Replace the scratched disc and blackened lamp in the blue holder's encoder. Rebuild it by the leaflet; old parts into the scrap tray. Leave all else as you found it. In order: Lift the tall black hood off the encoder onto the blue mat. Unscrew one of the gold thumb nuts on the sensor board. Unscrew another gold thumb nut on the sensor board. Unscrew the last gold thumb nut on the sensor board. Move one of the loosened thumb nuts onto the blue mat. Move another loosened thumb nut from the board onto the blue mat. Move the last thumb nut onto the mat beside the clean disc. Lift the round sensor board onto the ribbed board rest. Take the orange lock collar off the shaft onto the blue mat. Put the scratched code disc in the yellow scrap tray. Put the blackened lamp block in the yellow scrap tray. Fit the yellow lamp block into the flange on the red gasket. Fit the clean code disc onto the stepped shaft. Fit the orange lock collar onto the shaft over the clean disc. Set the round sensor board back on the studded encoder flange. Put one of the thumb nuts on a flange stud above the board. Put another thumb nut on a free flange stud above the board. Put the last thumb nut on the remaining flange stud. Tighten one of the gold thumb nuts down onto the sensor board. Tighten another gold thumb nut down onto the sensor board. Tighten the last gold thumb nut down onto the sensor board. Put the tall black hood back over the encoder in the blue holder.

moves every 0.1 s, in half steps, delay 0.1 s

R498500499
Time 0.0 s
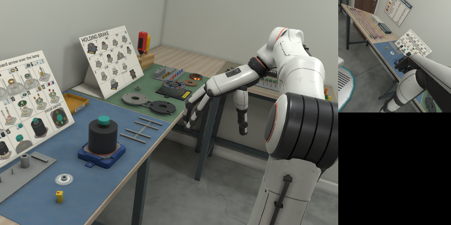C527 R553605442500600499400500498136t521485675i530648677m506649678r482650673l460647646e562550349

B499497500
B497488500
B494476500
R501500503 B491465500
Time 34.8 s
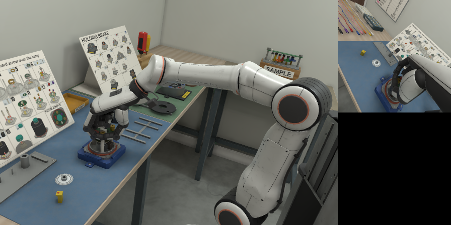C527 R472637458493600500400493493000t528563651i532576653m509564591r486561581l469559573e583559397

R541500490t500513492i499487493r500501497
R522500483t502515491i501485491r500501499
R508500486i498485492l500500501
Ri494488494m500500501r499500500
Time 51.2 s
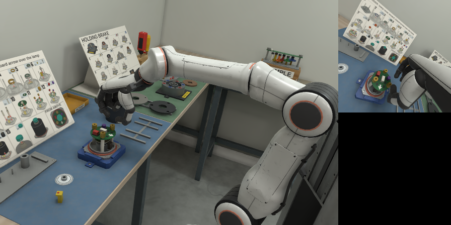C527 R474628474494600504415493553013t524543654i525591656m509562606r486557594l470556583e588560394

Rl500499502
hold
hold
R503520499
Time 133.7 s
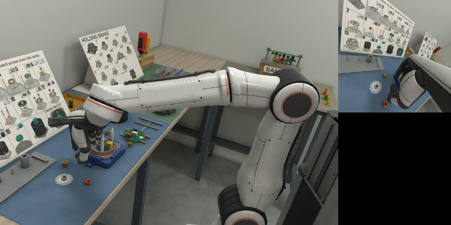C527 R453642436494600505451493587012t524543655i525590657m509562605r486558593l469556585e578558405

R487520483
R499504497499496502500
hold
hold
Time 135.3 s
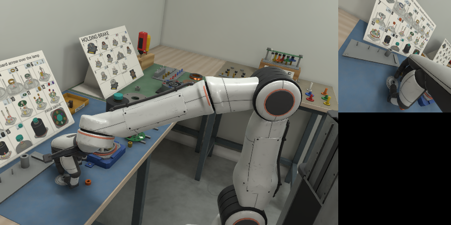C527 R447659432496600506438493578012t524543655i525590657m509562605r486558593l469556585e570558405

R502500501t500505500i500495500
hold
Ri501495500
Rt500502500i501495500
Rt500502500i501495500
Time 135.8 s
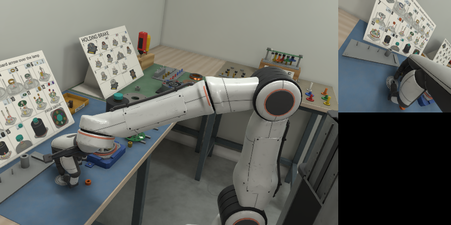C527 R447659432496600506438493578005t524547655i525586657m509562605r486558593l469556585e570558405

Rt500503500i500495500
Rt500499499i500499499
Rt500501498i500497498m500500499r500500499l501500499
Rt500503498m500500496r500500496l501500496
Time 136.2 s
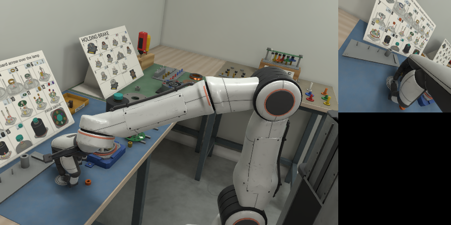C527 R447659432496600506438493578003t524548655i526582657m509562605r486558593l469556585e570558405

Ri500496499m500500495
Rt501504499m500500495r500500496l501500496
Rm500500496r500501496l500501497
Rm500500496l500501497
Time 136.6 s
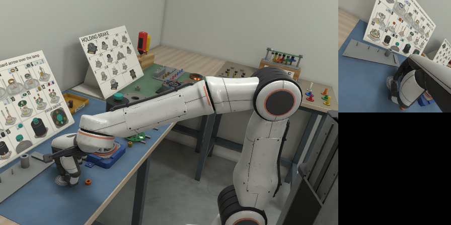C527 R447659432496600506438493578002t524549654i526581657m509562599r486557589l470556580e570558405

Rr499501497l500501498
hold
R502496501
R502490501
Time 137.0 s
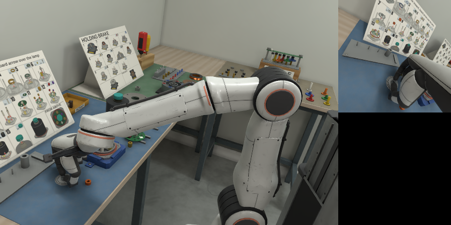C527 R447659432496600506437493578001t525549654i526581657m509562596r486558585l469557577e570558405

R502482501
R502474501t500505499i501495498m500501499r500501499l501501499
R512458519t500505498m500501497r500501497l500501498
R527436547t500503499i501496498m500501496r500501497l500501497
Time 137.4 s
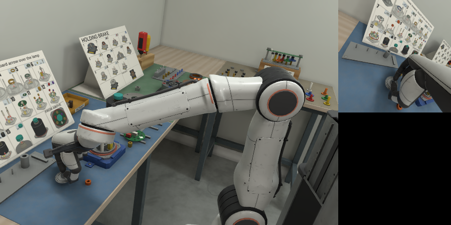C527 R447654432496600506437493578001t525550655i526580657m509563595r486559585l470558577e572558405

R538422568i500497499m500500498l500500499
R540420569m500500501r500501500
R540424572500500500500t500504499m500500501
R542432573i501497498m500500499r500501499l501500499
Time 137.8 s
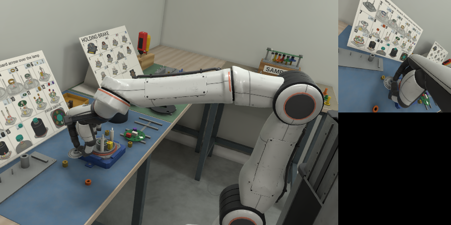C527 R455638446495600505437493578000t525551654i526579657m510563593r486560583l469558575e582558404

R547450581t500504499i501496498m500500498r500501498l501501498
R550476587500502500500t501504499i501496498m500501497r500501497
R541502577t500503501i500498502m499499514r500497512l501497510
R528524550i500499502
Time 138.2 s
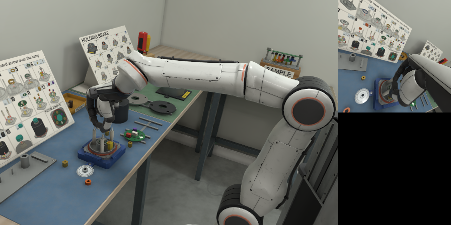C527 R465629464495600504438494578000t525556653i527575655m510563591r486560581l469559574e588559400

R514526523t500503501
R505514508t500501500
R500502500t500503498i500496498m500500499r500500499l500500499
Rt500502499i500497499m500500496r500500496l500501497
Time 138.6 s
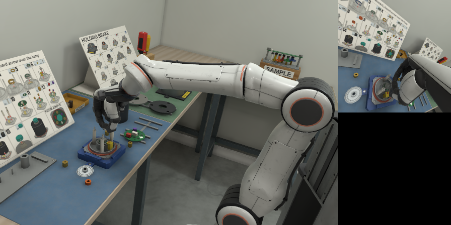C527 R468634469495600504438494578000t525557655i527575657m509562606r486557594l470555584e588559398

R499496497500496500500r500500497l501500497
R497486486501486498500t500497500i500503500m500500498l501500499
R494476472502472497500t500491500i499511500m500500502r500500502l500500502
R489482460502458497500t500488501i498515500m500500503r500500503
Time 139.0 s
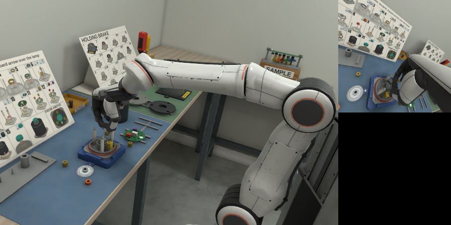C527 R467632467496600505432494573000t524555655i527576657m509562602r486557590l470556582e588559398

R486496451502448497500t500490500m500500503r500500503l500500503
R485510448503444495500
R485522448505444496500
R484542446504444498500
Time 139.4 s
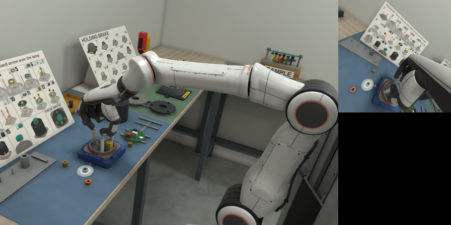C527 R464631456498600507409495542011t524544655i525590657m509562605r486557594l470556585e590560397

R484560446503446499500
R487566452501452498500
R490558463500462500500
R494532480499480502500
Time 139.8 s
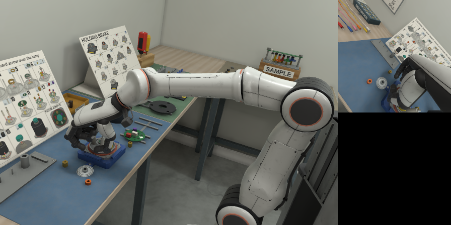C527 R461644445497599510400497504011t524543655i525590657m509562605r486557594l470556585e587559398

R500512493
hold
hold
hold
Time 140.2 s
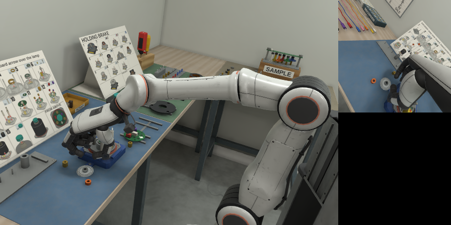C527 R461647444496599510400496499011t524543655i525590657m509562605r486557594l470556585e586559399

R498516496
R493534493498498499500
R491542492
R493538493
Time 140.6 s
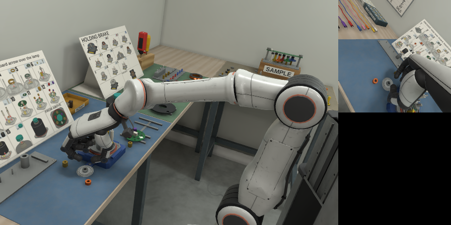C527 R459651443496600509400497498011t524543655i525590657m509562605r486557594l470556585e584559400

R498526496
R500516500
R502514501
R502512501
